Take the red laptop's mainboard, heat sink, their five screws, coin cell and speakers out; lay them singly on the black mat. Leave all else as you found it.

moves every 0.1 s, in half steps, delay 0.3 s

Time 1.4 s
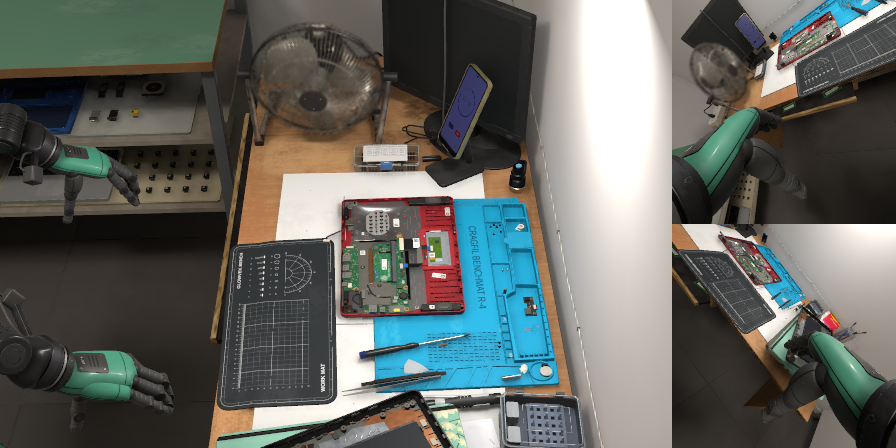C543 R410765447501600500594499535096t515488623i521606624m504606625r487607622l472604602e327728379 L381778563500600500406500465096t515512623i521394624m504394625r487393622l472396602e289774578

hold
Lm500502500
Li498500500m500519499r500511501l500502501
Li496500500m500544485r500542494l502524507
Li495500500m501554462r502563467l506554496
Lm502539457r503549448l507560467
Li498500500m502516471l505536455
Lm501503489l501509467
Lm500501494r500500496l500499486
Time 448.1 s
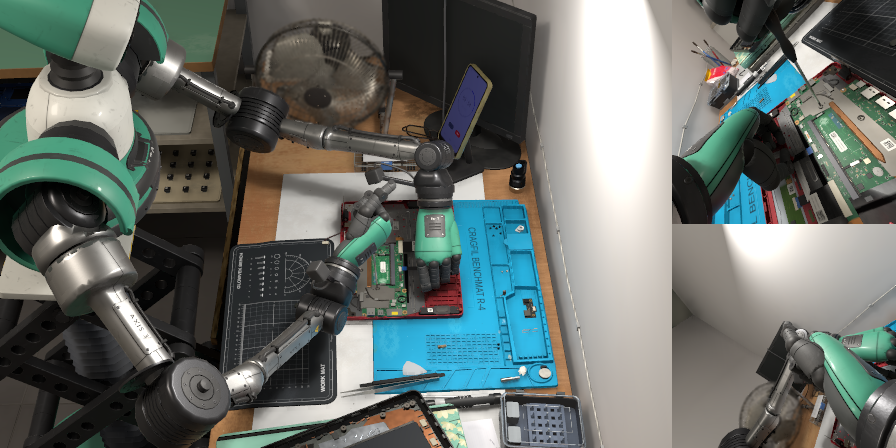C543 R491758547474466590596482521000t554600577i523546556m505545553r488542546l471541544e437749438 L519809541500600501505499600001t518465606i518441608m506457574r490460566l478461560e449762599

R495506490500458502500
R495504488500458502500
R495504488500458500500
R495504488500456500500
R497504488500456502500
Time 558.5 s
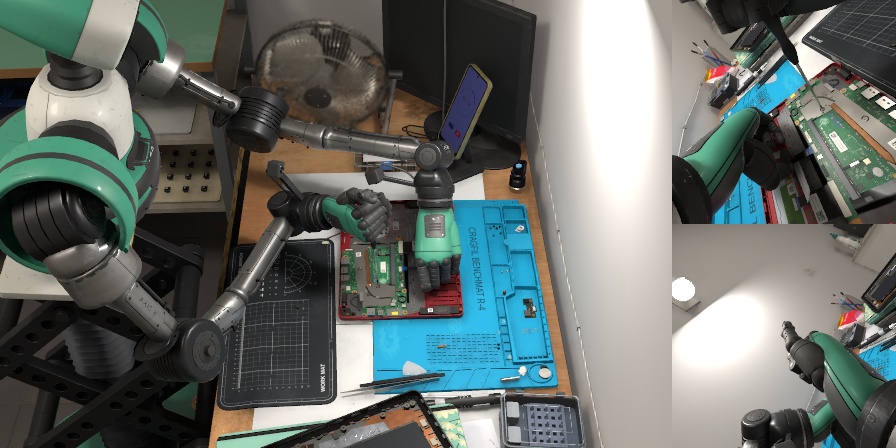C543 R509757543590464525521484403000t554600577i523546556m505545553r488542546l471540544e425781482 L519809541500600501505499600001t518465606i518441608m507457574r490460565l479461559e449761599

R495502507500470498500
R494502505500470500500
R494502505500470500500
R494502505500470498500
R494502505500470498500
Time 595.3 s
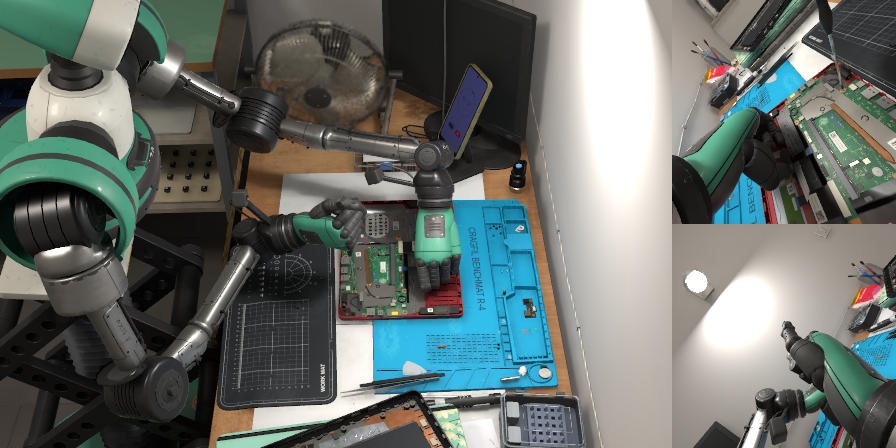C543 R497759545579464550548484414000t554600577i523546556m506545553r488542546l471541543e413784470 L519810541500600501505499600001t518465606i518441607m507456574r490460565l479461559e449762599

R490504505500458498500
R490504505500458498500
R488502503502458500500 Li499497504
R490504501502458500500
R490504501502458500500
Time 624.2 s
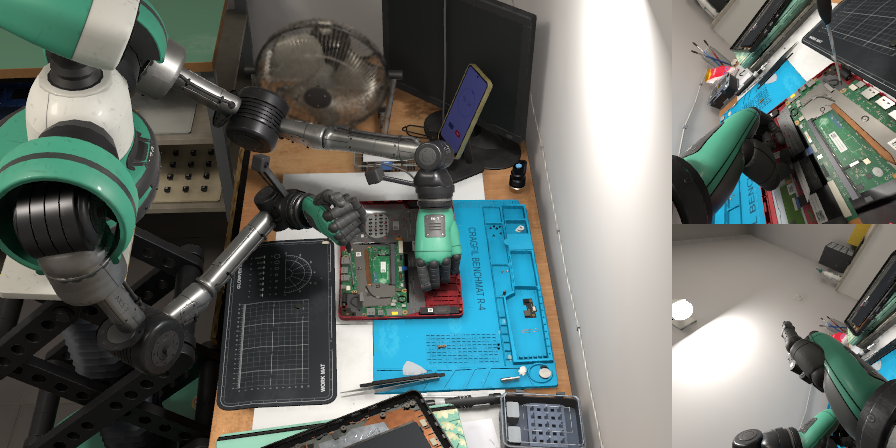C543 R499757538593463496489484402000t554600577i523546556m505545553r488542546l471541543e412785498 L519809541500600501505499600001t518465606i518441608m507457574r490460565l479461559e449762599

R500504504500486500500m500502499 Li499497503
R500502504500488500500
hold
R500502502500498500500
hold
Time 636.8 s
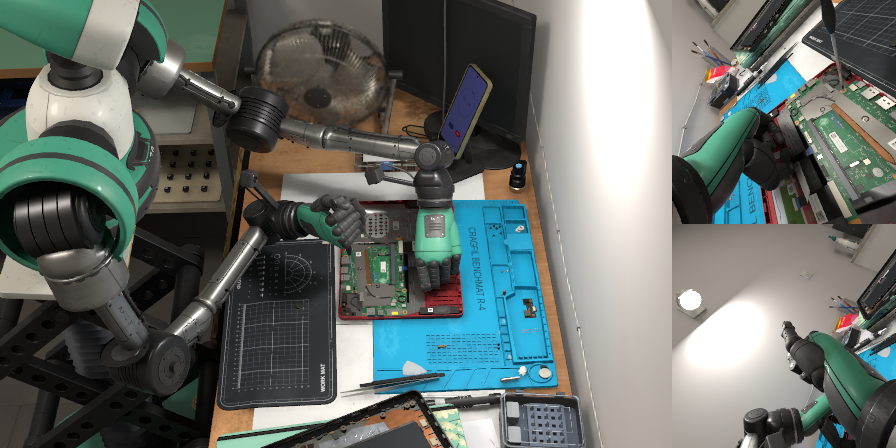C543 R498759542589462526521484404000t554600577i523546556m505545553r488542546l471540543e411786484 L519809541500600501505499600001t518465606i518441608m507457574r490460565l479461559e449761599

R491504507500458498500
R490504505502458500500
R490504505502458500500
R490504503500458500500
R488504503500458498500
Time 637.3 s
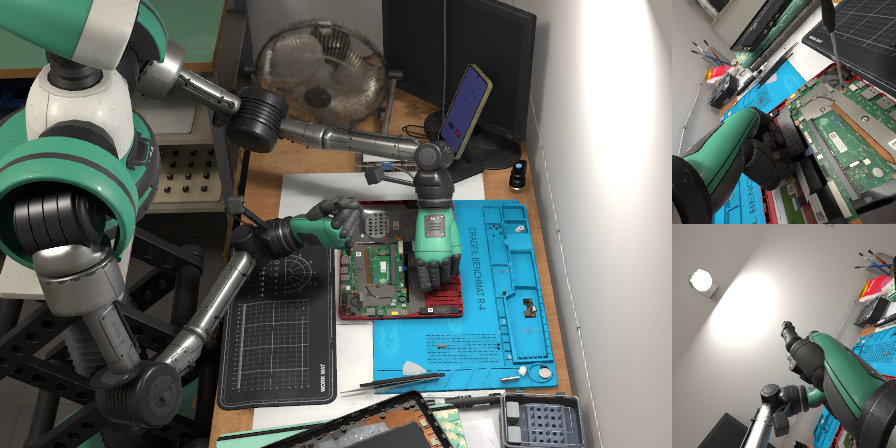C543 R495759545574462556554483417000t554600577i523546556m505545553r488542546l471540543e410783468 L519809541500600501505499600001t518465606i518441608m507457574r490460565l479461559e449761599

R488504503502456498500
R490504501502456500500
R490504499500458500500
R490504499500458500500
R490504499500458500500
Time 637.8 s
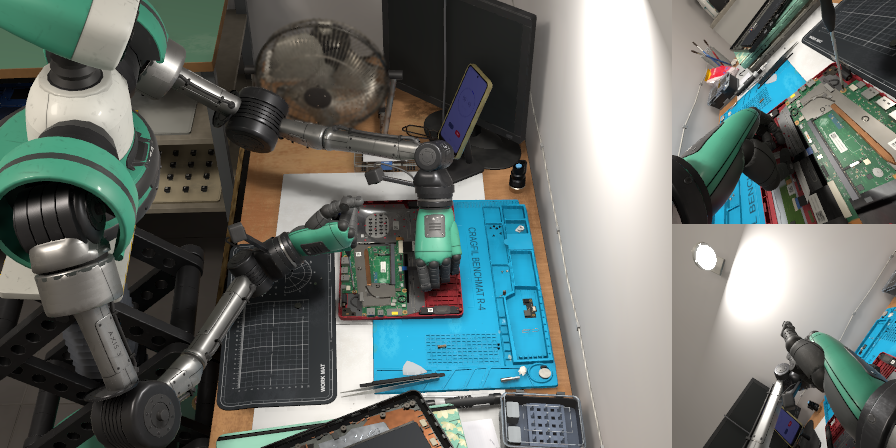C543 R491759547546462580582483445000t554600577i523546556m505545553r488542546l471540543e414775450 L519809541500600501505499600001t518465606i518441608m507457574r490460565l479461559e449761599

R490504499500458500500
R490504497500458500500
R491504495502458500500
R491504495502458500500
R491504495500458500500
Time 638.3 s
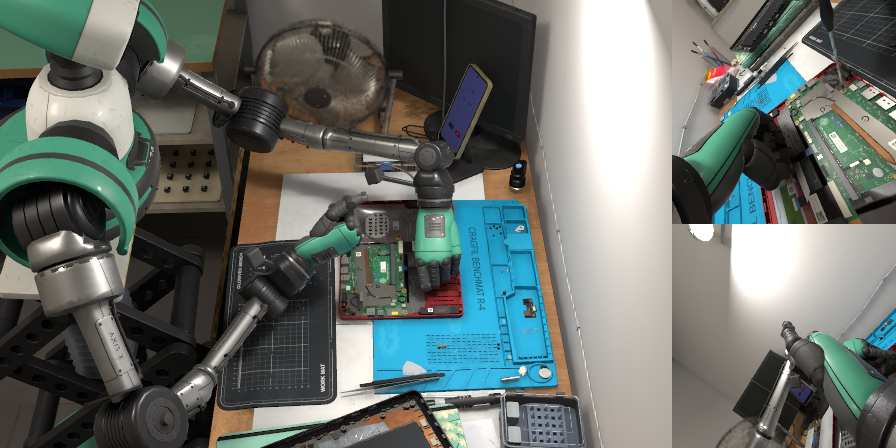C543 R486759547515463592596482477000t554600577i523546556m505545553r488542546l471541543e420764439 L519809541500600501505499600001t518465606i518441608m507457574r490460565l479461559e449761599

R491504495500456502500
R493504493500456502500
R493504493500458500500
R495504490500458500500
R495502490500458500500
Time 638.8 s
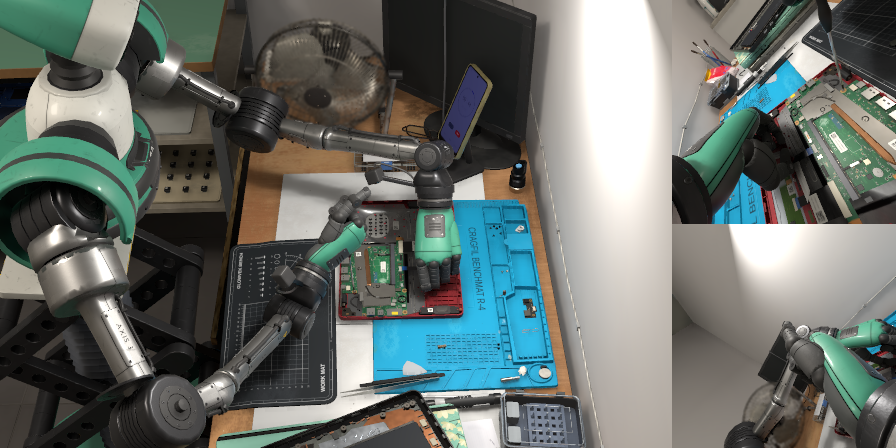C543 R482758546481462591598482513000t554600577i523546556m505545553r488542546l471540543e428753434 L519809541500600501505499600001t518465606i518441608m507457574r490460565l479461559e449761599

R495502490500458502500 Li499496503
R495504490502458502500
R495504490502456500500
R497504490500456500500
R499504490500458500500
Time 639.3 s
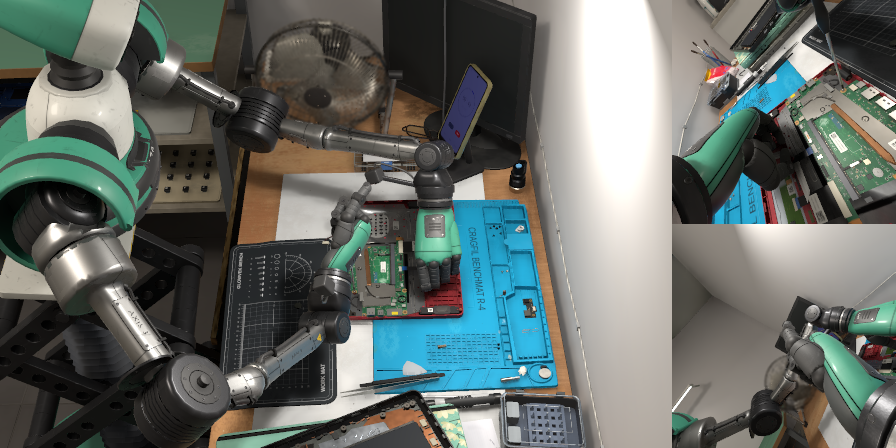C543 R479758543451463579587482546000t554600577i523546556m505545553r488542546l471540543e437746436 L519809541500600501505499600001t518465606i518441608m507457574r490460565l479461559e449761599

R499502490500458500500
R499502490500458500500
R499504488500458502500
R501502488502458502500
R501502490502456500500
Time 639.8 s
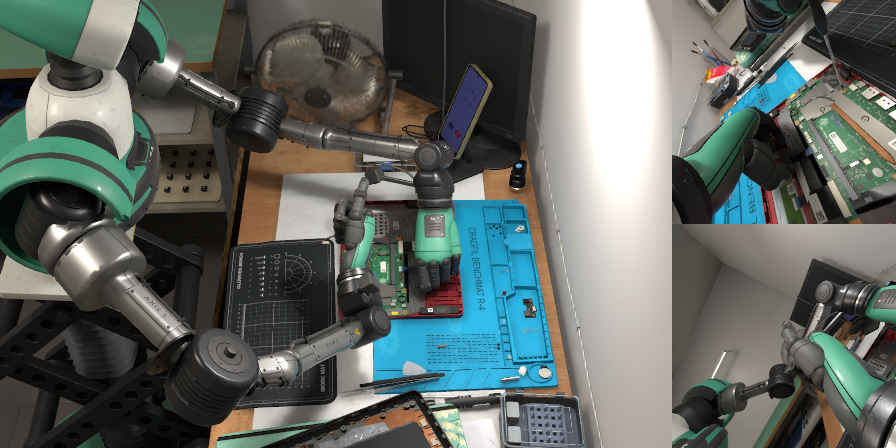C543 R477758539426464556565483574000t554600577i523546556m505545553r488542546l471540543e447743443 L519809541500600501505499600001t518465606i518441608m507457574r490460565l479461559e449761599

R503504490500456500500
R503504490500458500500
R503502492500466502500
R503502494502474502500
hold
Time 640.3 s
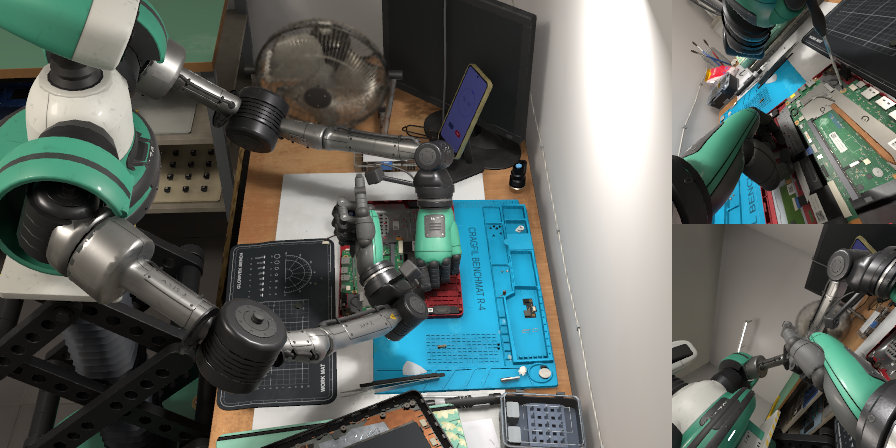C543 R477758535410464526534483592000t554600577i523546556m505545553r488542546l471540544e455742455 L519809541500600501505499600001t518465606i518441608m507457574r490460565l479461559e449761599

hold
hold
R502494500
R500488502
R500488504500508502500
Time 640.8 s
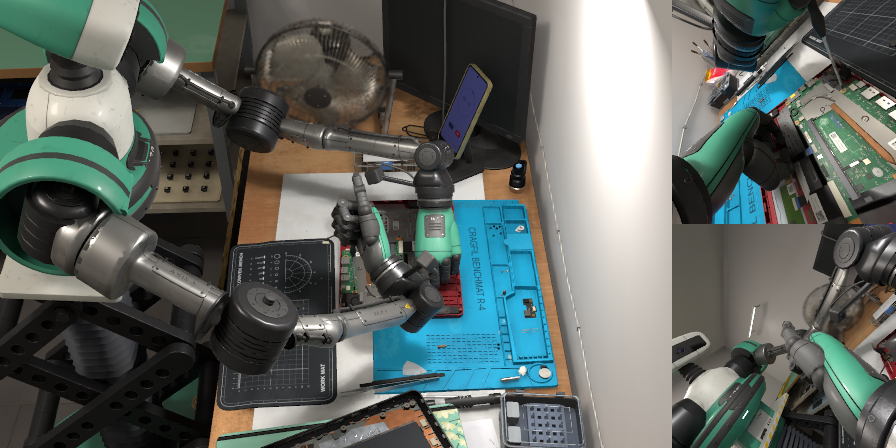C543 R477758534408464516523483596000t554600577i523546556m505545553r488542546l471540543e457743460 L519809541500600501505499600001t518465606i518441608m507457574r490460565l479461559e449761599

R501494508500520502500m500502499
R503498512500536500500
R504498518500552500500
R504500522500570502500i500501499m500501500r500501502l500501502
R507500525500582502500r500501501
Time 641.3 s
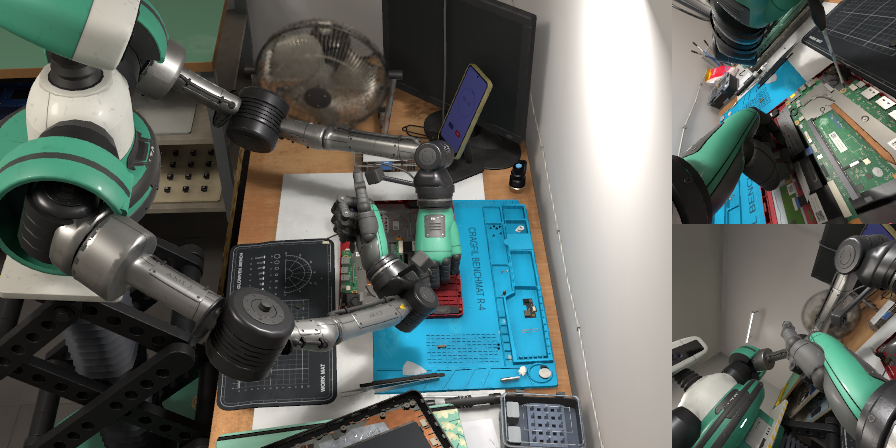C543 R477756535410463524532483593000t554600577i523546556m505545553r488542546l471540543e456742457 L519809541500600501505499600001t518465606i518441608m507457574r490460565l479461559e449761599

R511500525500588502500r500501501
R515498525500590502500i500502499m500503499r500502498l500501498
R518498522500592502500e418548464
R520500520500592504500e416566486
R522500516500590504500
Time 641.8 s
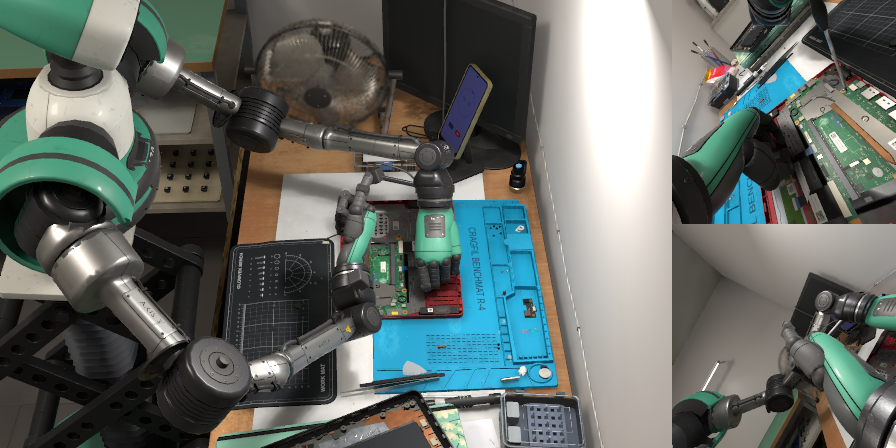C543 R481756544448462577586482549000t554600577i523546556m505544553r488542548l471541545e438747437 L519809541500600501505499600001t518465606i518441608m507457574r490460565l479461559e449761599

R521500512500590504500
R525498506500592502500e404610568 Li499497503
R526500499500594502500e413604595
R528502495500594504500e427592616
R525504491502594504500
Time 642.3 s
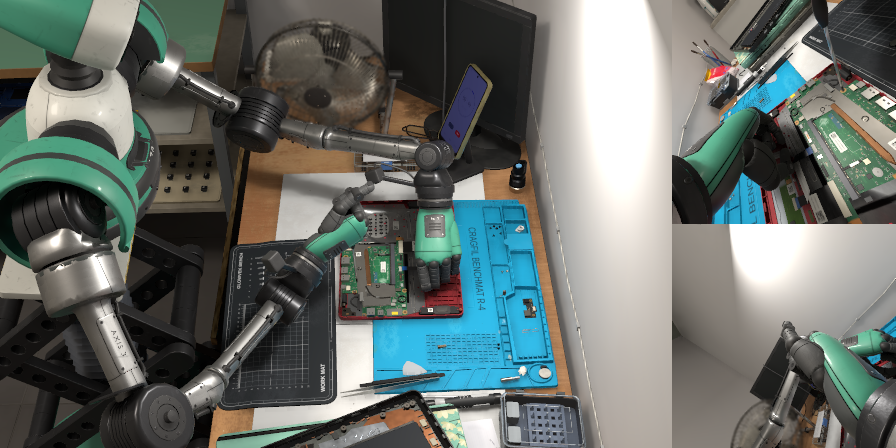C543 R488756548517461590595483474000t554600577i523546556m505545553r488542547l471541544e416768442 L519809541500600501505499600001t518465606i518441608m507457574r490460565l479461559e449761599

R523504488502594504500
R521502486502594502500
R518502482502592504500
R516502478502590502500e514506639
R512502479502580502500e541494606
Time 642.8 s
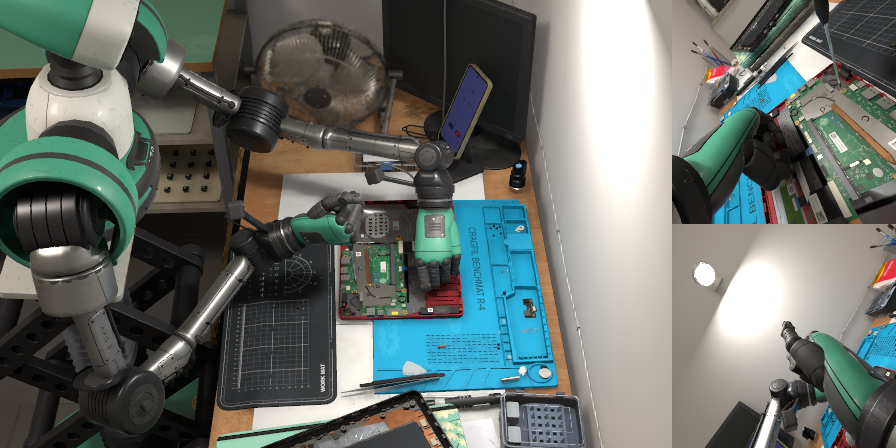C543 R495756545573461557555484418000t554600577i523546556m505545553r488542547l471541544e404784466 L519809541500600501505499600001t518465606i518441608m507457574r490460565l479461559e449761599

R508500483500566502500e558486575
R505500487502548502500e555484545
R503498492502532502500e545484526
R502500498500512502500e528492501
R500502504500496500500
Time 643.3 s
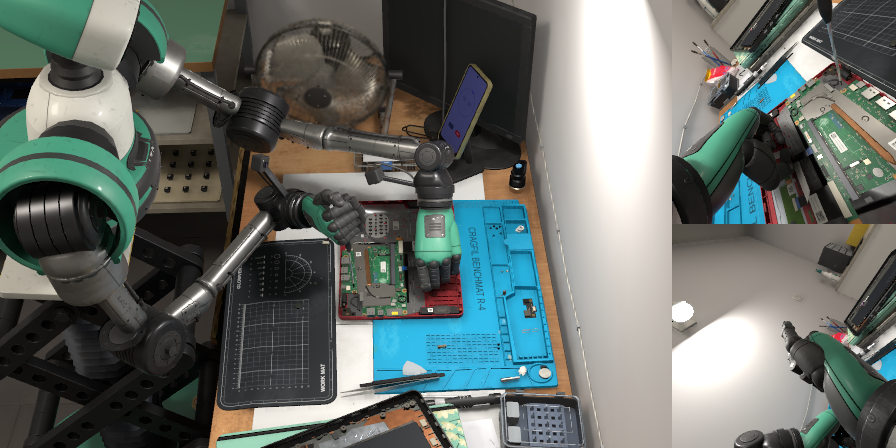C543 R499756538592462496490485402000t554600577i523546556m505545553r488542547l471541544e411785497 L519809541500600501505499600001t518465606i518441608m507457574r490460565l479461559e449761599

R500506504500486500500e504504478
R500504504500486500500
R500502502500490500500
hold
hold
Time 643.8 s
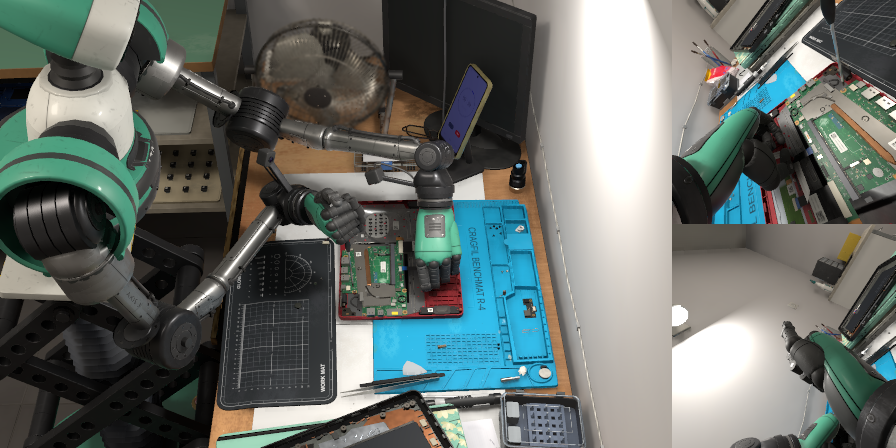C543 R499757538592462496490485402000t554600577i523546556m505545553r488542547l471541544e415784496 L519809541500600501505499600001t518465606i518441608m507457574r490460565l479461559e449761599

Li499496503
R502502500
R504504500500498500500
R504508502500496500500
R502508502500494500500
R500506502500492500500
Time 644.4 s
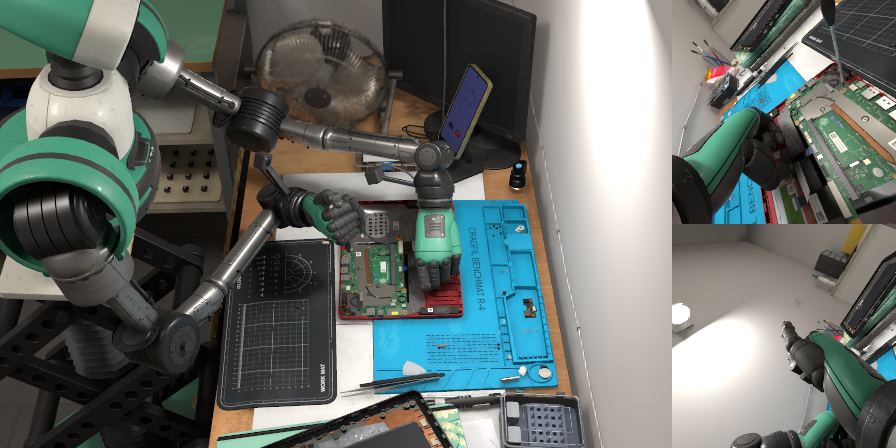C543 R499757539592462499493485401000t554600577i523546556m505545553r488542547l471541544e415784494 L519809541500600501505499600001t518465606i518441608m507457574r490460565l479461559e449762599

R500504502500492500500
R500504502500494500500
R502504502500496500500
R502504500500496502500
R502504500i501501499m500501499r500501501l500501502
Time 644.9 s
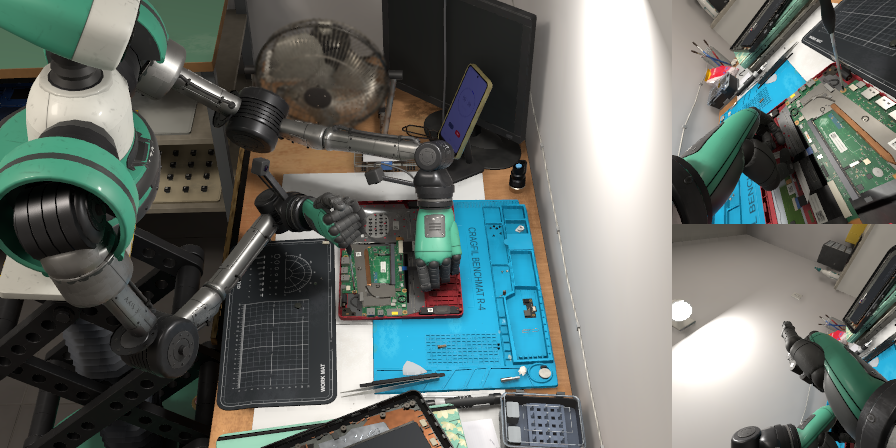C543 R499758539592461505499485401000t554600577i523546556m505545553r488542547l471541544e414785492 L519809541500600501505499600001t518465606i518441608m507457574r490460565l479461559e449761599

R500504500500498500500
Ri500502499m500503499r500502499l499501498
hold
Li499497503
hold
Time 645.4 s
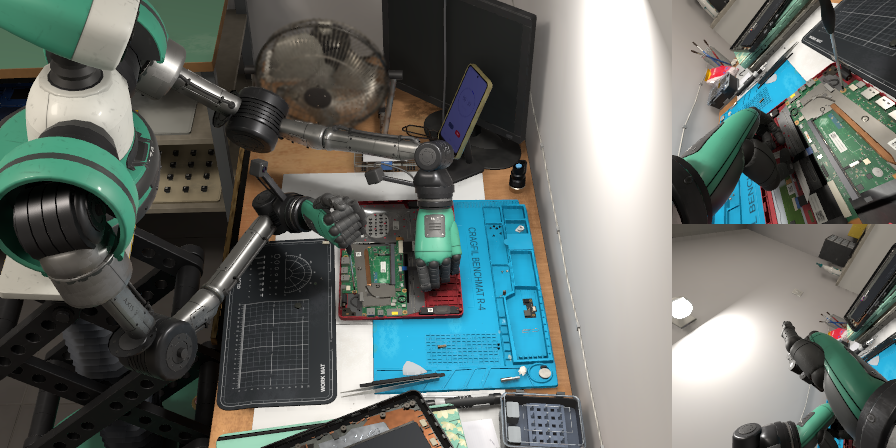C543 R499759540592462507501485401000t554600577i523546556m505545553r488542548l471541544e413785491 L519809541500600501505499600001t518465606i518441608m507457574r490460565l479461559e449761599

R502500500
R502494500
R502492496500506500500
R501492494500512500500
R503496494500516500500
R504498496500516500500
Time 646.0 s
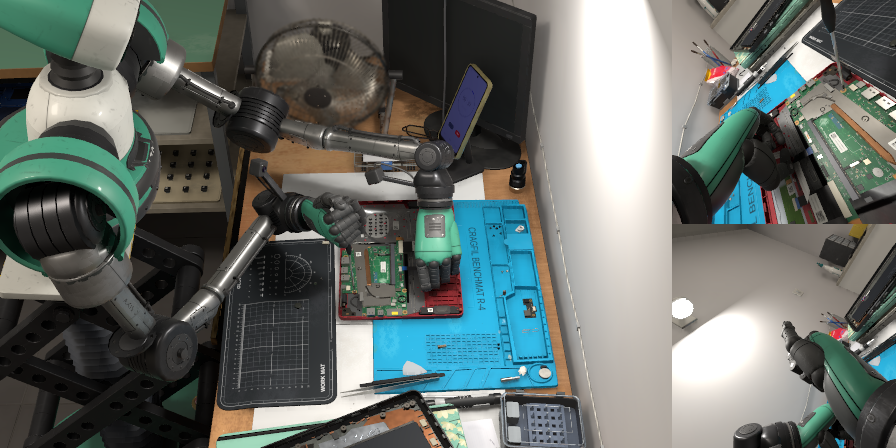C543 R499758539592462506500485401000t554600577i523546556m505545553r488542547l471540543e414785491 L519809541500600501505499600001t518465606i518441608m507457574r490460565l479461559e449762599

R502500498
R500502500500500500500
R500504500500494500500
R500504502500492500500
R502504502500492500500
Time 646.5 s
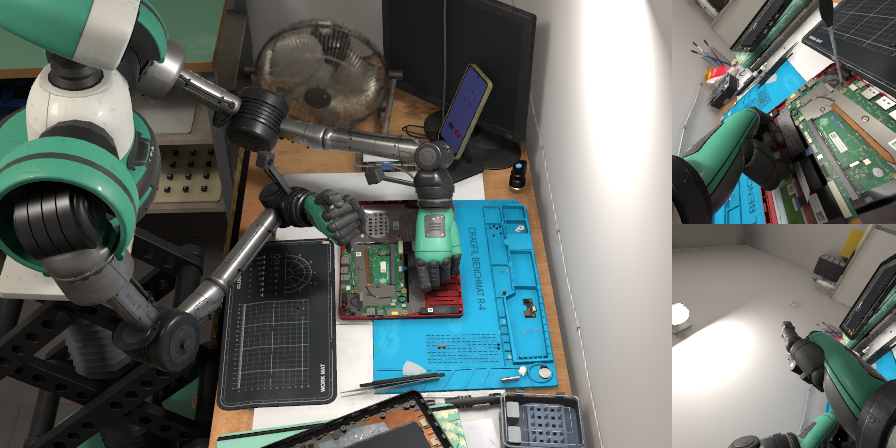C543 R499757538592462497491485402000t554600577i523546556m505545553r488542547l471540543e414784495 L519809541500600501505499600001t518465606i518441608m507457574r490460565l479461559e449762599

R502504504500492500500
R500504502500494500500
R500504502500494500500
R500504502500494500500
R500504502500494500500
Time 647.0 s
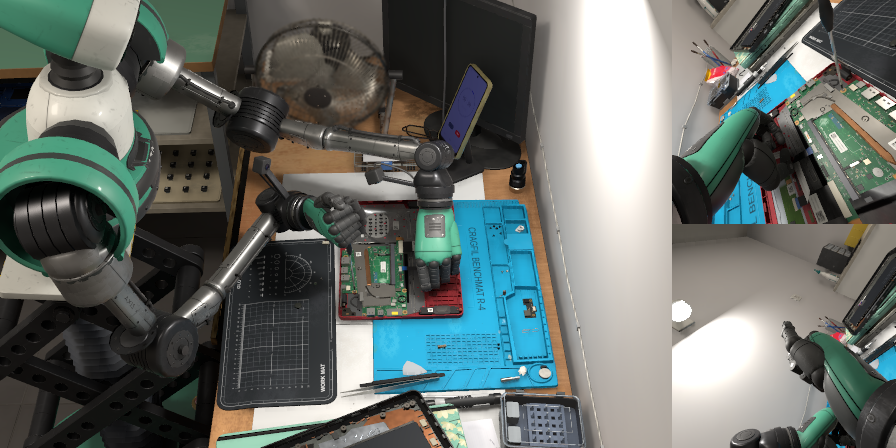C543 R499758539592462503497485401000t554600577i523546556m505545553r488542547l471540543e414785492 L519809541500600501505499600001t518465606i518441608m507457574r490460565l479461559e449762599

hold
hold
hold
R504502500
R504504500 Li499496503
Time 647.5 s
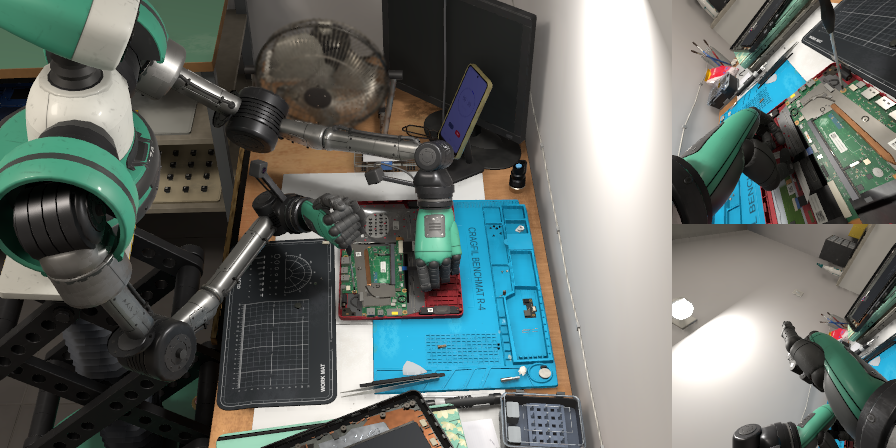C543 R499758539592462507501485401000t554600577i523546556m505545553r488542547l471540544e413785491 L519809541500600501505499600001t518465606i518441608m507457574r490460565l479461559e449761599

R504504502500496500500
R500504504500488500500
R498504504500476500500
R497504506502466498500
R495502507502460498500
R493504509500458498500
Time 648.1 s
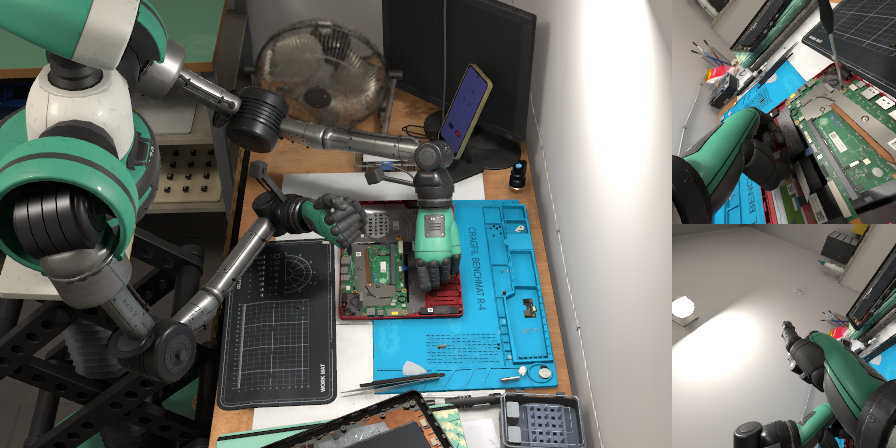C543 R499759540592462512506484401000t554600577i523546556m505545553r488542547l471540544e412785488 L519809541500600501505499600001t518465606i518441608m507457574r490460565l479461559e449761599

R493504507500458498500
R493504507500458500500 Li499497503
R491504507500458500500
R491504507500458498500
R490504505502458498500
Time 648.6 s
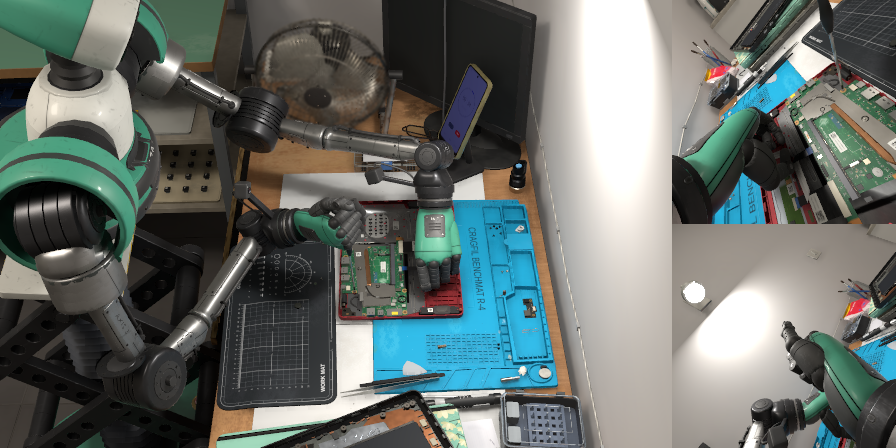C543 R497759543582462542539484409000t554600577i523547556m505545553r488542547l471540543e411784472 L519809541500600501505499600001t518465606i518441608m507457574r490460565l479461559e449761599

R490504505502458500500
R490506505500458500500
R490504503500456498500
R490504501500456498500
R490504501502458500500
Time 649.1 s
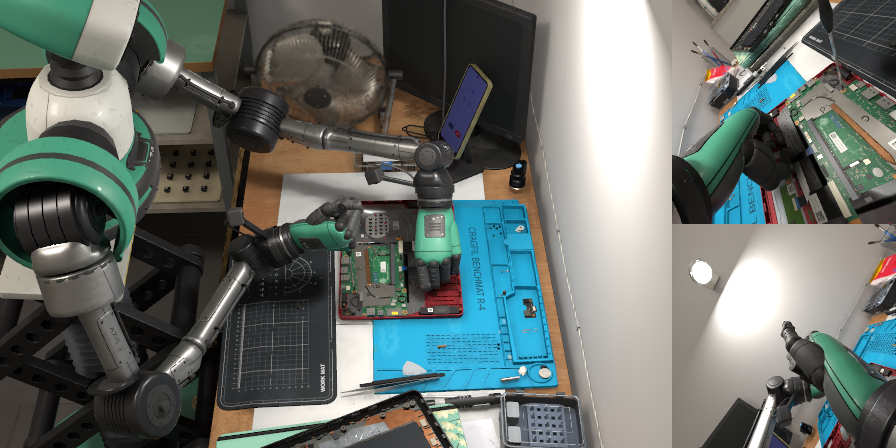C543 R494759546565462566566484426000t554600577i523547556m505545553r488542547l471540544e411780459 L519809541500600501505499600001t518465606i518441608m507457574r490460565l479461559e449761599

R490504501500458500500
R490504501500458500500
R490504499500458500500
R490504497502458500500
R492504497502458500500
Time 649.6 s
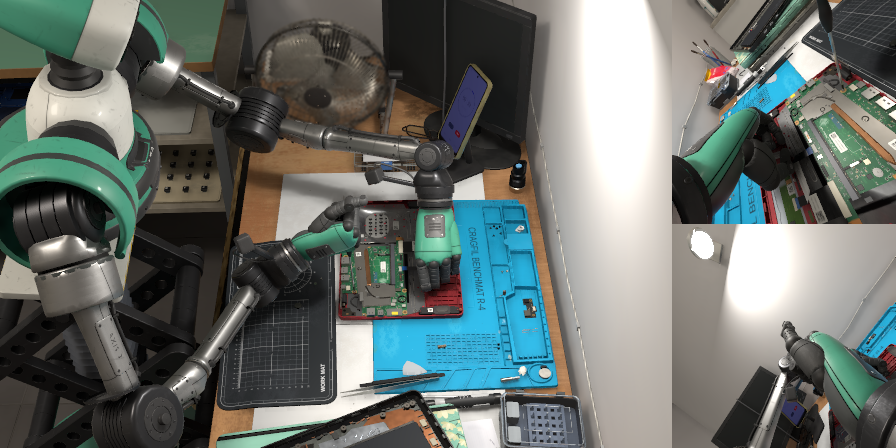C543 R490759547534462586589483458000t554600577i523547556m505545553r488542547l471540544e417769443 L519809541500600501505499600001t518465606i518441608m507457574r490460565l479461559e449761599

R492504497500456500500
R491504495500456500500
R491504495500458502500
R491504495500458502500
R493504493500458500500
